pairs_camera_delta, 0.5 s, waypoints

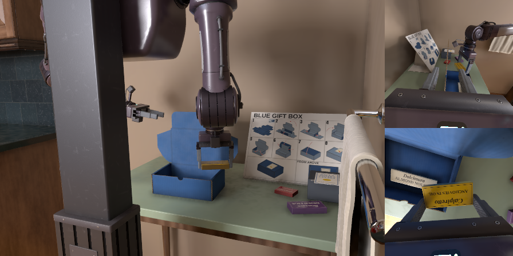R 82 131 1130, 4 97 26, 100 -3 -3, 100. L -142 -52 1296, 92 21 -34, -37 17 -91, 44. Base. Camera 1226, -3 -98 -17

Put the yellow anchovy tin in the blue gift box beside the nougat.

R: position x=-88 y=+4 z=+71 rotation rx=+0.7 ry=+19.9 rz=+3.8 grip=-2 | L: position x=+0 y=+0 z=+0 | base forward=+0 left=+0 turn_left=+0.0
